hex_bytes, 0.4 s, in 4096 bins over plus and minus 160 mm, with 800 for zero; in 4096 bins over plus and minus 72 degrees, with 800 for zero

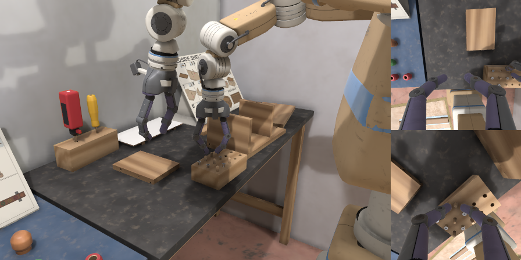R 48 359 791, 0 100 0, 99 0 13, 16, tips 0 -17 146, 0 16 147. L -88 245 636, -14 99 9, 57 0 82, 33, tips 0 25 146, 0 -25 146. Base. Camera 430, 0 36 93, 100 0 0

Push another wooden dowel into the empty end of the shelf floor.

7FC80284F800800800F598008437FF8007AE809800800800800800800BC1800800800800800800800800800
